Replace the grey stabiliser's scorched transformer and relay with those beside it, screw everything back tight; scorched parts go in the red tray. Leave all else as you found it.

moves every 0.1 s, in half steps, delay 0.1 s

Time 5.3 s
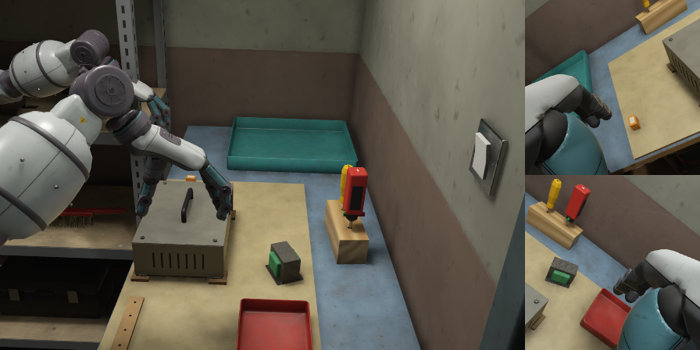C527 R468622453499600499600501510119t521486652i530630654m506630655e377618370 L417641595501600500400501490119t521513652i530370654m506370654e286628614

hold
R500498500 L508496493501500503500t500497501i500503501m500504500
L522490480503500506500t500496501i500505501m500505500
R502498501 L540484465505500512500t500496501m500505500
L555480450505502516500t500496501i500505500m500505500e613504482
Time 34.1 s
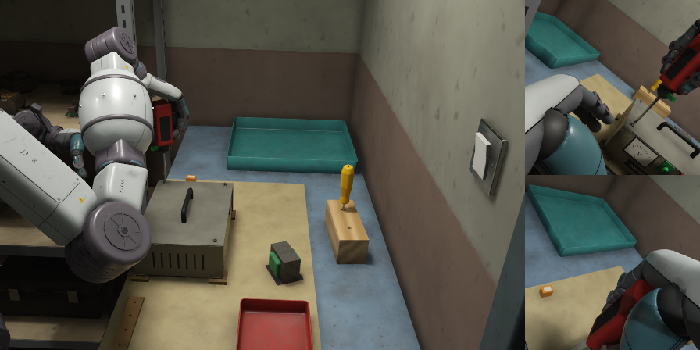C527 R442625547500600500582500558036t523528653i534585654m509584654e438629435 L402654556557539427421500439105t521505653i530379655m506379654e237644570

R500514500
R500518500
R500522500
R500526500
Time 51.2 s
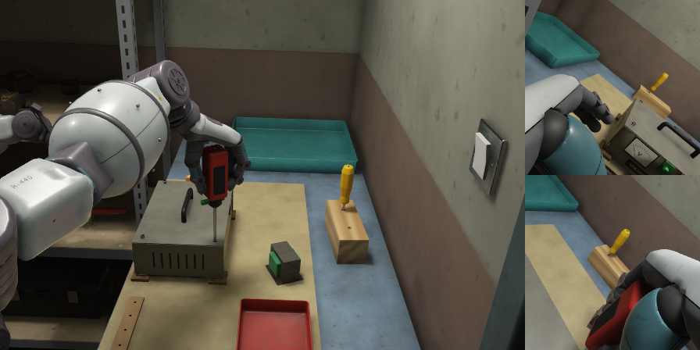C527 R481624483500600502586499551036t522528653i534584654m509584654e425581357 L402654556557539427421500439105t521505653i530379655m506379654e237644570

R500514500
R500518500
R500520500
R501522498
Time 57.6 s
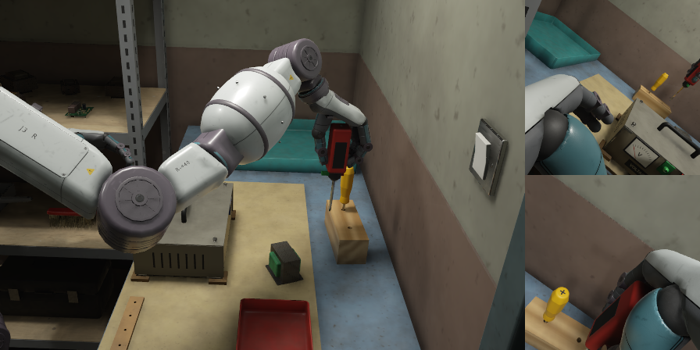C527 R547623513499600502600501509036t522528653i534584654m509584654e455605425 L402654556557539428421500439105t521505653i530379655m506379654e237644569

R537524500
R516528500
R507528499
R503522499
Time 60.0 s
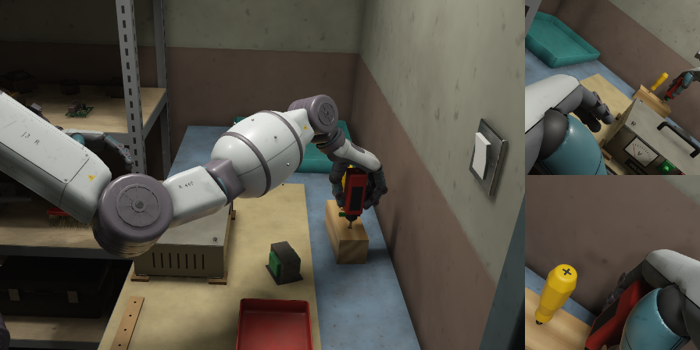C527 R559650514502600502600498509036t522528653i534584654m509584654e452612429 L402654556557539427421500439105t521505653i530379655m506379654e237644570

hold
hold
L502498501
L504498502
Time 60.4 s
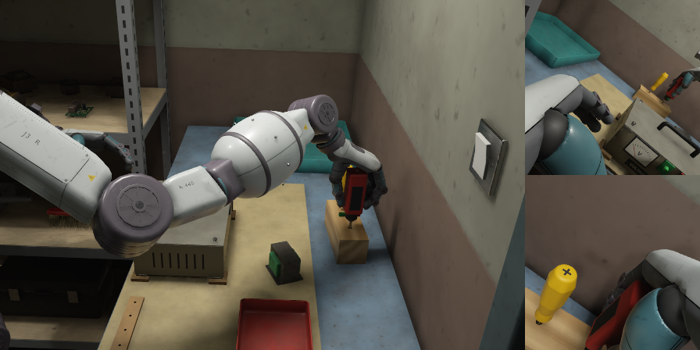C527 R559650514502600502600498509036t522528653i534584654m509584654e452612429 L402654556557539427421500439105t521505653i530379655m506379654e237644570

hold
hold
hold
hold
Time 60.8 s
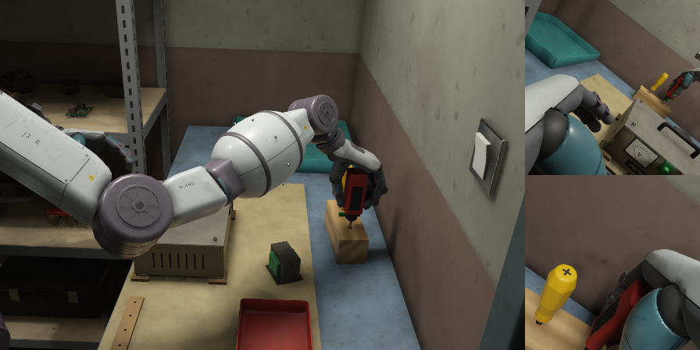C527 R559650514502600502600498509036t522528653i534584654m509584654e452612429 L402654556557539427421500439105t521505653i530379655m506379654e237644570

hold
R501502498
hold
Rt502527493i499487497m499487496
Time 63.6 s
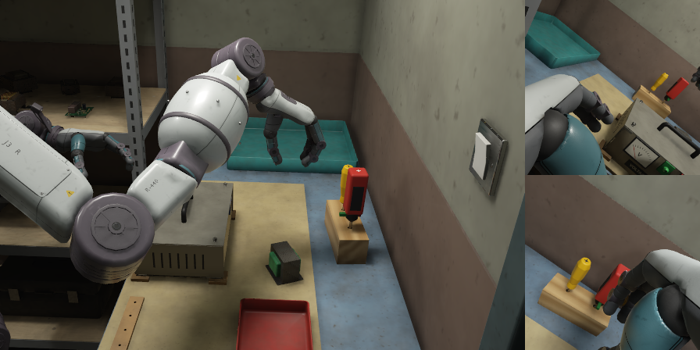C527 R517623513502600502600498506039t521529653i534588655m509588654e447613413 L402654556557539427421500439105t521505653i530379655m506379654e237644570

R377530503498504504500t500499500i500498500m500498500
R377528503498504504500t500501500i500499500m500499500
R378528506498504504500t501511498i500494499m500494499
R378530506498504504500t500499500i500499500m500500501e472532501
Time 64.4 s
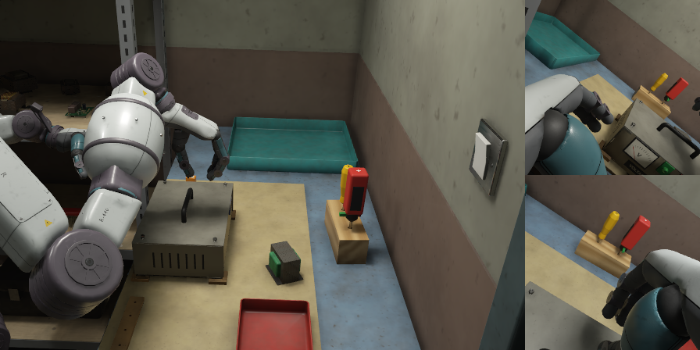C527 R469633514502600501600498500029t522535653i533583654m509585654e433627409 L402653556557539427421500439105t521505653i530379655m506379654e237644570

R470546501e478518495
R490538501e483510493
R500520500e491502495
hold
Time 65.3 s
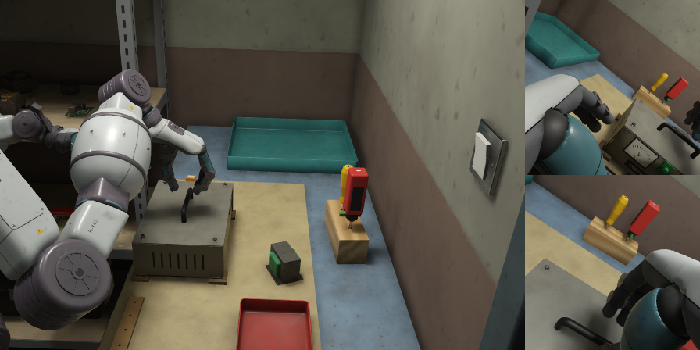C527 R460643515500600500600500499034t521531653i533585655m509585654e428631408 L402654556557539427421500439105t521505653i530379655m506379654e237644570

R499536502
R500530500
R499526502
R500522500
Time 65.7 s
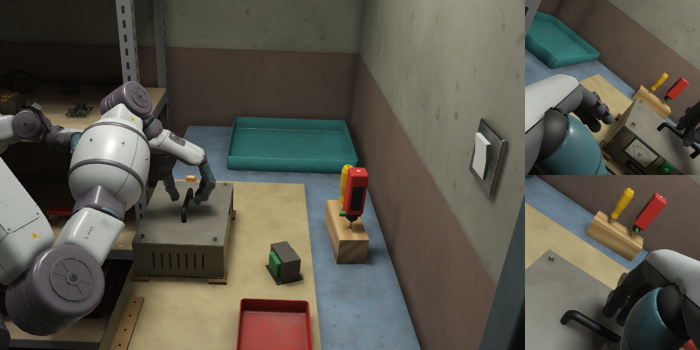C527 R460649515500600500600500499034t521531653i533585655m509585654e426632406 L402654556557539427421500439105t521505653i530379655m506379654e237644570

R500514500
hold
hold
Rt500504500i500498500m500499500
Rt500507500i500495500m500496500
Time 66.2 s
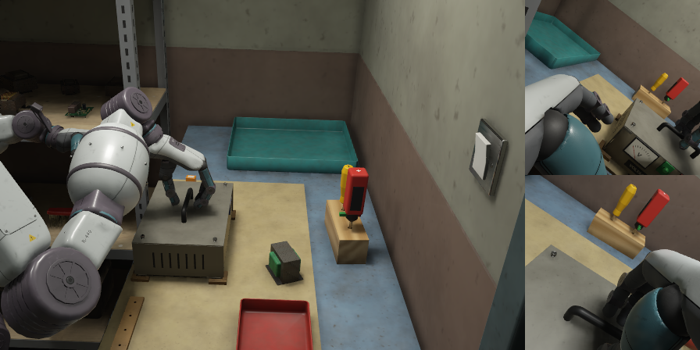C527 R460653515500600500600500499034t521531653i533585655m509585654e424633406 L402654556557539427421500439105t521505653i530379655m506379654e237644570

hold
Rt500506500i500495500m500496500
Rt500505500i500495500m500496500
Rt500505500i500495500m500496500
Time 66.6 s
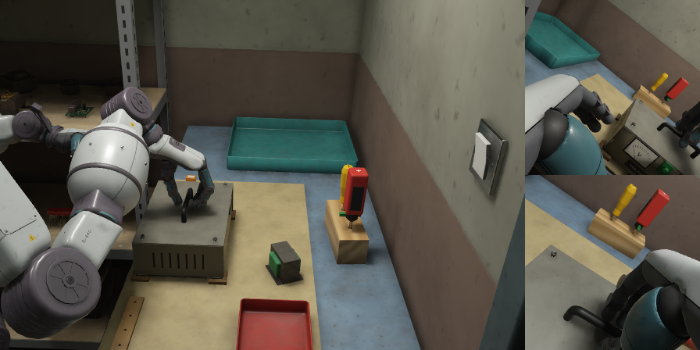C527 R460653515500600500600500499023t521538653i533580655m509581654e424633406 L402654556557539427421500439105t521505653i530379655m506379654e237644570

Rt500505500i500495500m500495500
Rt500505500i500495500m500495500
Rt500505500i500494500m500495500
Rt500501500i500494500m500495500
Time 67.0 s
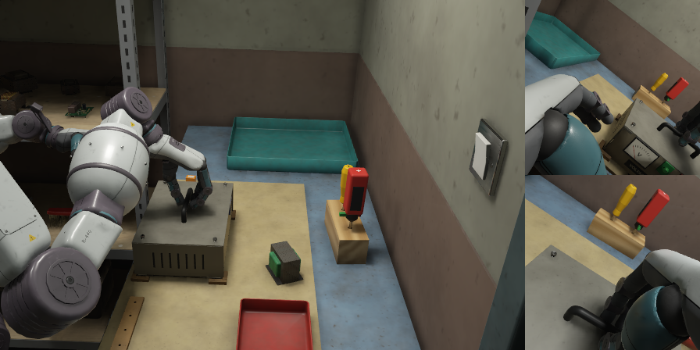C527 R460653515500600500600500499010t521544654i533574655m509575654e424633406 L402654556557539427421500439105t521505653i530379655m506379654e237644570

Ri500499499m500495500
Rt500508497i499495498m500498499
Rt502520493i498491496m499494496
Rt503529489i498486495m499490494
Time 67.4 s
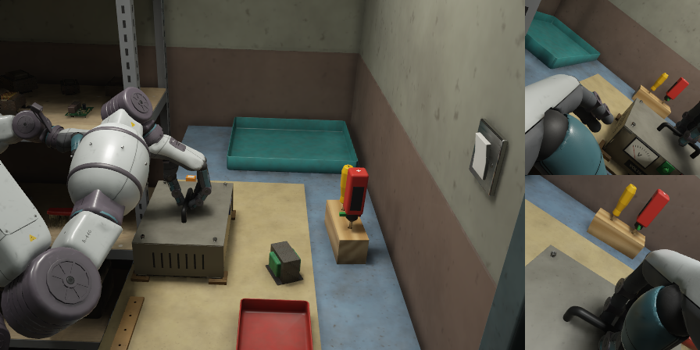C527 R460653515500600500600500499008t521544654i534572655m509572655e424633406 L402654556557539427421500439105t521505653i530379655m506379654e237644570

R500498500t503530488i497485494m499488494
R500492500
R500484500i497485494
R500480500
R500480500
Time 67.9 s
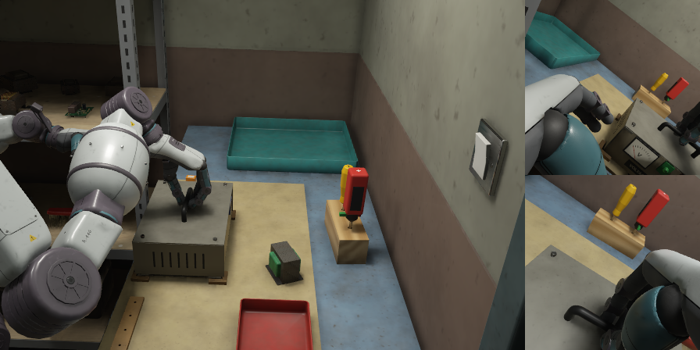C527 R460652515500600500600500499005t521547653i533572655m509572654e424633406 L402654556557539427421500439105t521505653i530379655m506379654e237644570

R500484500
Re508494502
hold
hold
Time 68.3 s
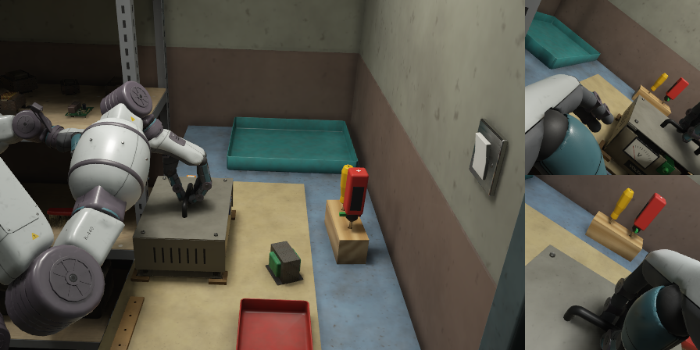C527 R460649515500600500600500499005t521547653i534572655m509573654e426632406 L402654556557539427421500439105t521505653i530379655m506379654e237644570

hold
hold
hold
L498502499
hold
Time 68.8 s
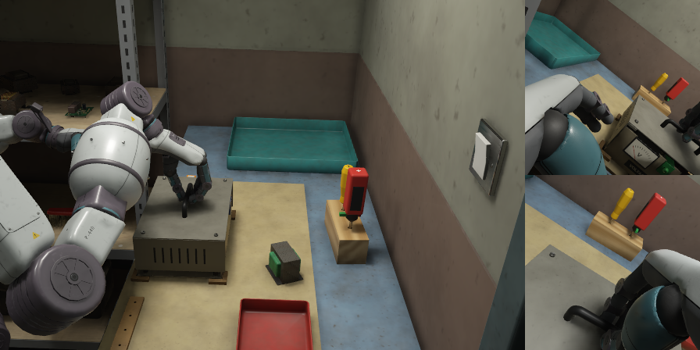C527 R460649515500600500600500499005t521547653i534572655m509573654e426632406 L402654556557539427421500439105t521505653i530379655m506379654e237644570

L497500501
hold
L498500499
R498486499
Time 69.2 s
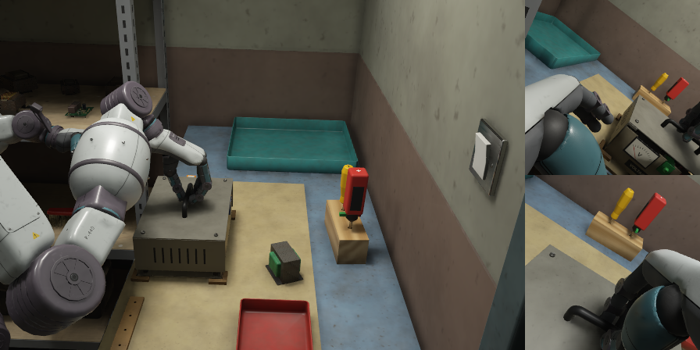C527 R460649515500600500600500499005t521547653i534572655m509573654e426632406 L402654556557539427421500439105t521505653i530379655m506379654e237644570

R498472499
R499458502500502500500
R499448502
R499444502e531480515
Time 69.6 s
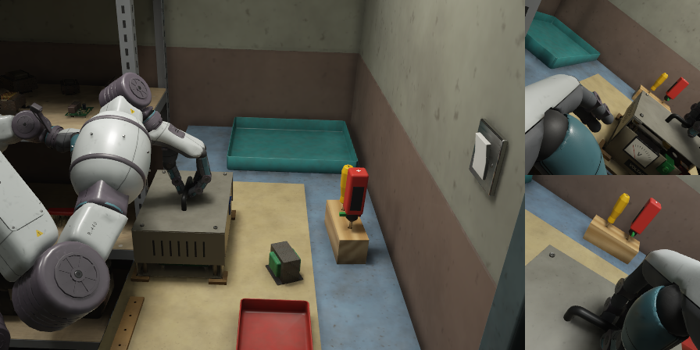C527 R460644515500600500600500498005t521547653i534572655m509573654e427632408 L402654556557539427421500439105t521505653i530379655m506379654e237644570

R499444502e559444501
R499444502e588402485
R500442500e596378482
R508440502500500500500e585382490
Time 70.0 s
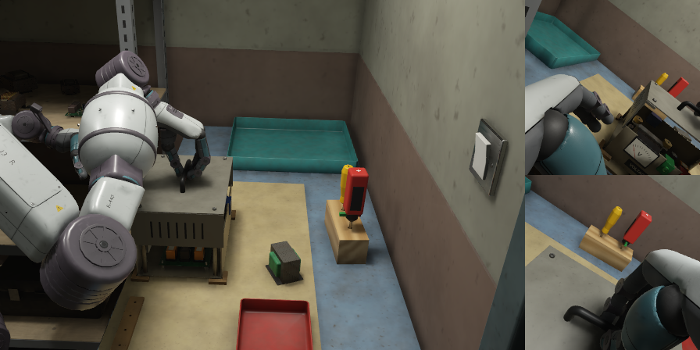C527 R460632516501600500600499498005t521547653i534572655m509573654e439620409 L402654556557539427421500439105t521505653i530379655m506379654e237644570

R531450515e559416505
R557466529t504528489m499487494e536458522
R580480542e523480533
R592492548e520490538
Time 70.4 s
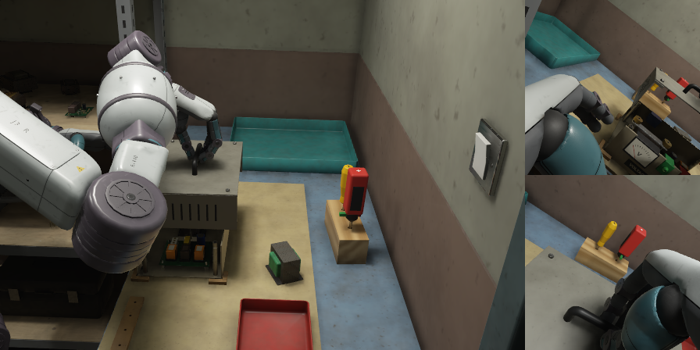C527 R467624519501600500600499498005t521547653i534572655m509573654e452603410 L402654556557539427421500439105t521505653i530379655m506379654e237644570

R596494550e519492540
R594496549e518492542
R594494549e517490544
R594496549e515490547
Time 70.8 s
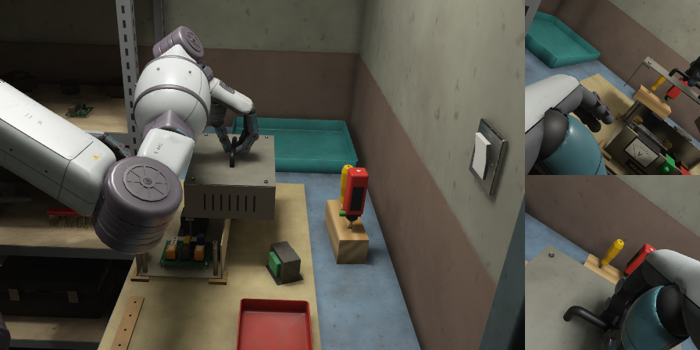C527 R489624530500600500600500498005t521547653i534572655m509573654e456601419 L402654556557539427421500439105t521505653i530379655m506379654e237644570

R596498550504500497500e516490550
R591500550e516490550
R582506543e511492547
R566514534e505498537
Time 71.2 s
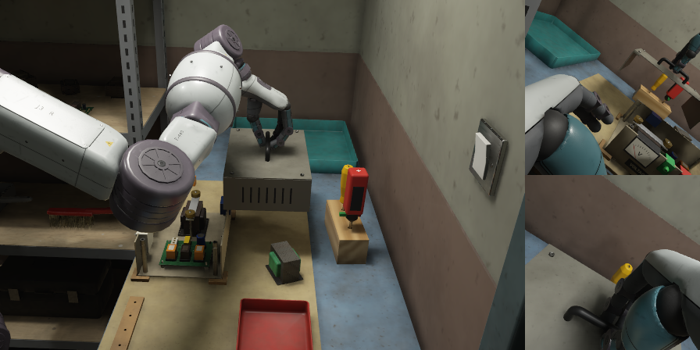C527 R509625541499600501600501498005t521547653i534572655m509573654e460598430 L402654556557539427421500439105t521505653i530379655m506379654e237644570

R541534520e498508520
R516554509e491520504
R504562502e487526495
R500560500e482530495
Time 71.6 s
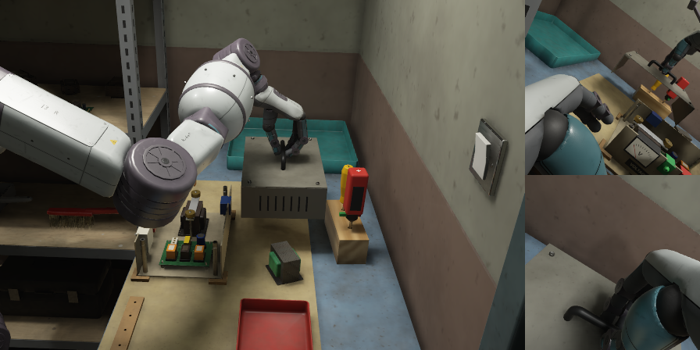C527 R517634545500600501600500498005t521547653i534572655m509573654e460600436 L402654556556539427421500439105t521505653i530379655m506379654e236644570

R498566499e479538497
R497558501e482532499
R498544499e488520498
R499528497e492510498
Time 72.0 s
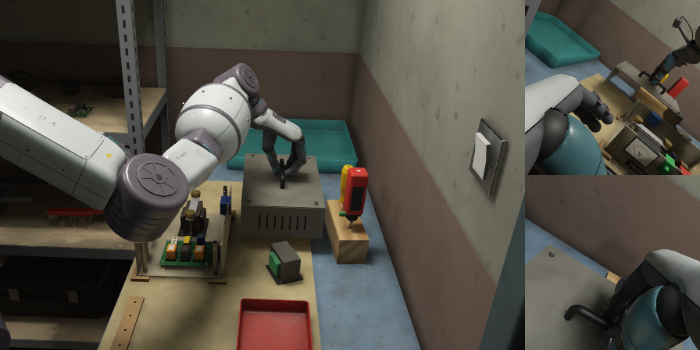C527 R517646545500600501600500498003t521548653i533571654m509572654e456607435 L402654556556539427421500439105t521505653i530379655m506379654e237644570

R498512499t504521491i498486495m499489495e496504498
Rt503517492i497486495
hold
hold
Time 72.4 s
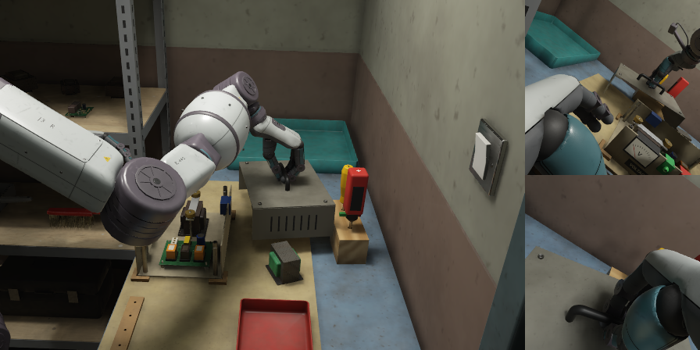C527 R517651545501600501600500498000t522556651i533568653m509567652e455609435 L402654556557539427421500439105t521505653i530379655m506379654e237644570

hold
hold
R498494499
hold
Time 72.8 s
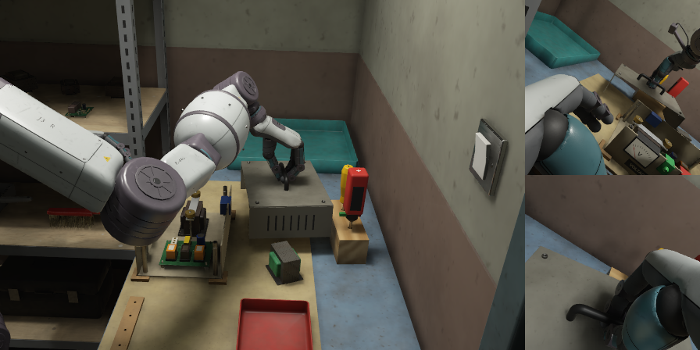C527 R517651545501600501600499498000t522555651i532568654m508566652e455608435 L402654556557539427421500439105t521505653i530379655m506379654e237644570

hold
R498502499503506499500
R496512498507512499500
R494520499507516499500
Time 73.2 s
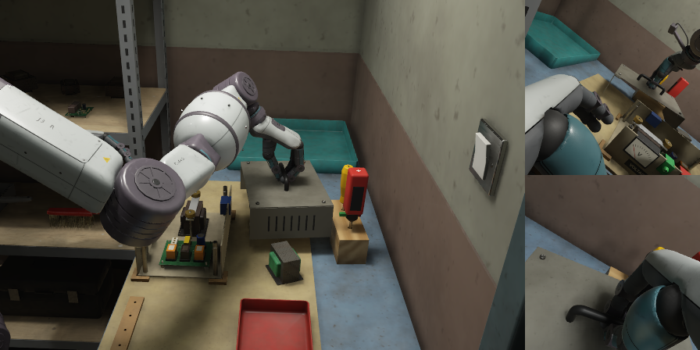C527 R517652545501600503600499495000t521555651i532567654m508566652e455609435 L402654556557539427421500439105t521505653i530379655m506379654e237644570

R496518500508516498500
R496514503508514498500
R496514500505510498500
R496512500503506499500
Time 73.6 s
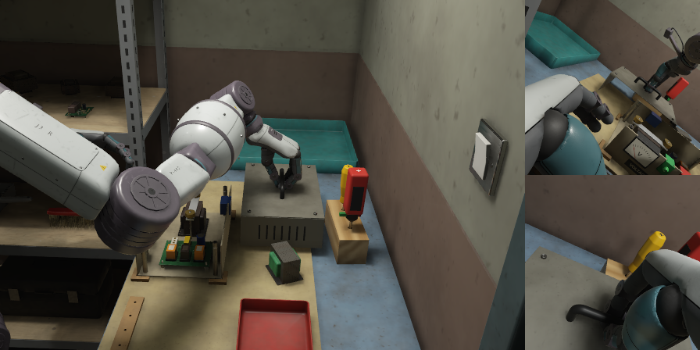C527 R516656545502600509599499484000t521555651i532568654m508566652e452613435 L402654556557539427421500439105t521505653i530379655m506379654e237644570

R498508499
R500506500
R500510500500500500500t502513495i499490496m500495497
Rt501505498i500496499m500498499
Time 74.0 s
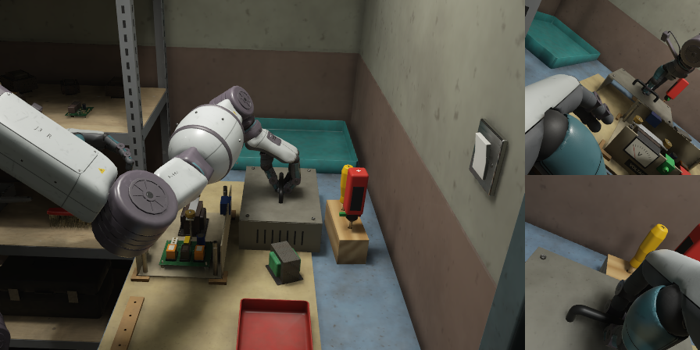C527 R516659546502600509598499482000t521555651i532568654m508566652e451615436 L402654556557539427421500439105t521505653i530379655m506379654e237644570

Rt500499500i500501500m500501500
R498500499
Ri499501500m500501500
Rt500499500i500501500m500502500
Rt500497500i500504500m500504500
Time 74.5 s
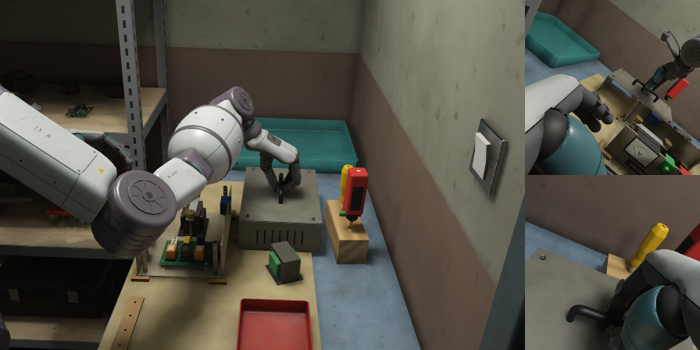C527 R516659546502600510598499482000t521553651i532569654m509567652e451615436 L402654556557539427421500439105t521505653i530379655m506379654e237644570

Rt500491501i500509501m500510502
R501496498t500484502i501515501m500516503
R503482499t500479502i501519501m500521503
R503464499t500486501i501511500m500519502e513482498
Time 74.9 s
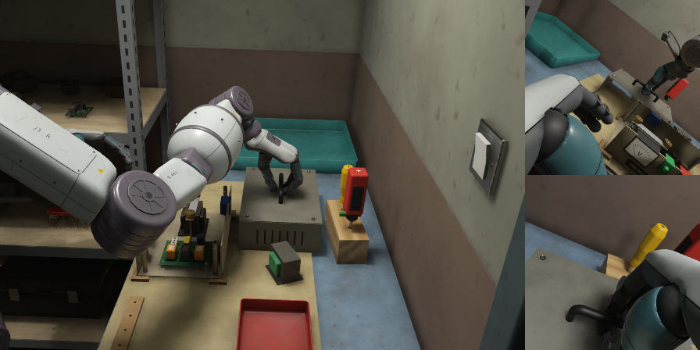C527 R516659545502600510598499482011t521545652i532577654m508575653e451615436 L402654556557539427421500439105t521505653i530379655m506379654e237644570

R499440497500502500500i501502500m501506500
R487430491500506500500m501496500
R446456473501516498500i500497500
R409490454499526497500e481522469
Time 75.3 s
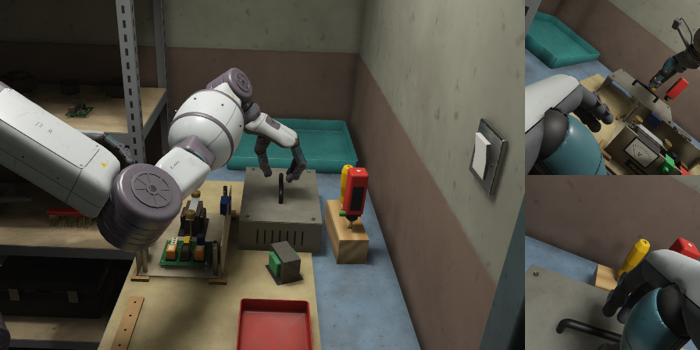C527 R515648544503599510598499480036t521532653i534586654m509589654e453611435 L402654556557539427421500439105t521505653i530379655m506379654e237644570

R387510444497532496500e473532469
R390506446497532496500e471534477
R418508462498524499500e477528487
R449506476497514501500
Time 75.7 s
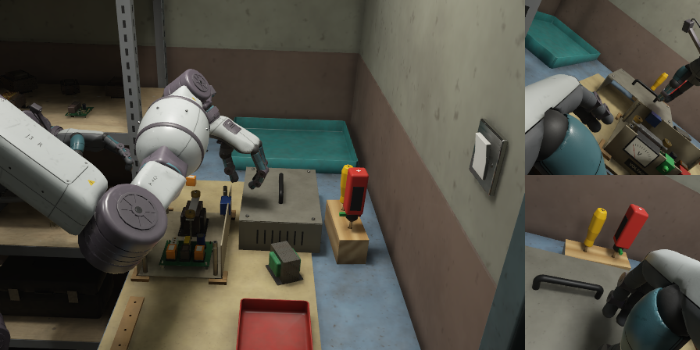C527 R491647532509599509591496458034t521531653i534585654m509585654e448618428 L402654556556539427421500439105t521505653i530379655m506379654e236644570

R464502487497510501500e509486496
R466504488498510499500e546430487
R466502483498510499500e564400483
R466504479499510502500e559402489
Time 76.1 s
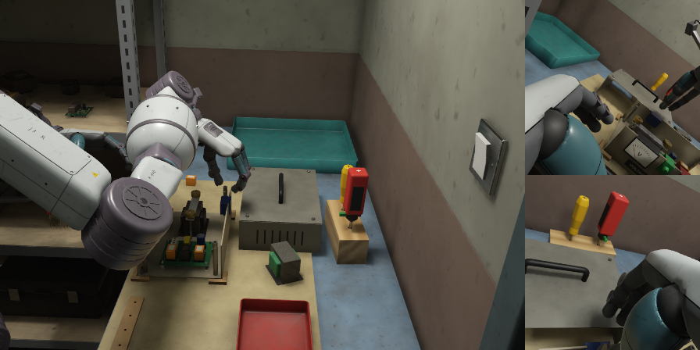C527 R483648529511599507587494451034t521531653i534585654m509585654e450613426 L402654556557539427421500439105t521505653i530379655m506379654e237644570

R460506481499512502500e551406498
R453502477499514502500e551398507
R446502475499516502500e546396516
R443506471497518501500e539408524
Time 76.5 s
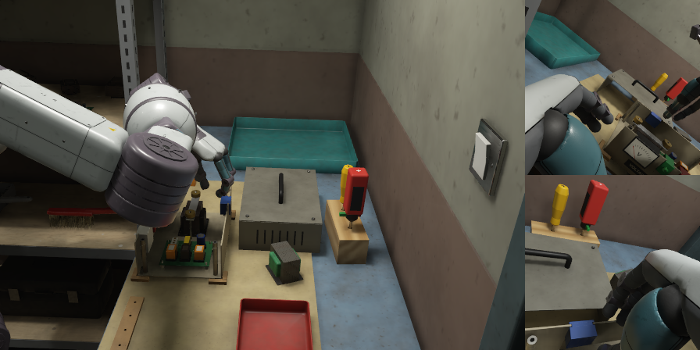C527 R474649524513599506582493443034t521531653i534585654m509585654e462592425 L402654556557539427421500439105t521505653i530379655m506379654e237644570

R445508472497516501500e530426528
R448520474497516501500e520452527
R464528482499512502500e513470526
R483532493e508484518
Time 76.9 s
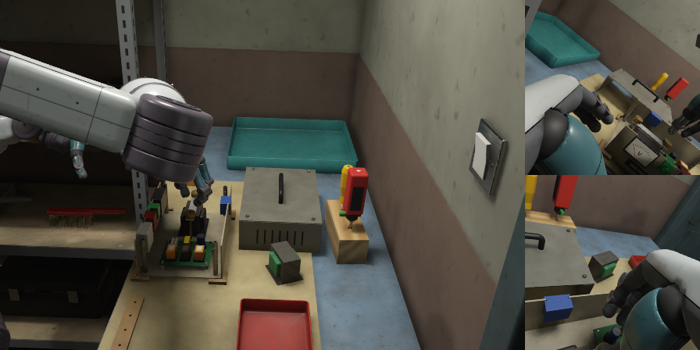C527 R462652518515599504575492434034t521531653i534585654m509585654e468577430 L402654556557539427421500439105t521505653i530379655m506379654e237644570

R495528497e501498510
hold
hold
hold
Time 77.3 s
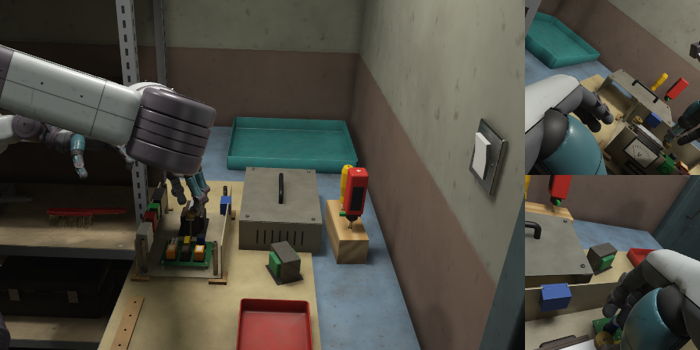C527 R461656518514599504574492433034t521531653i534585654m509585654e469575432 L402654556557539427421500439105t521505653i530379655m506379654e237644570

R500502500
R503512499
R503526499
R501530498
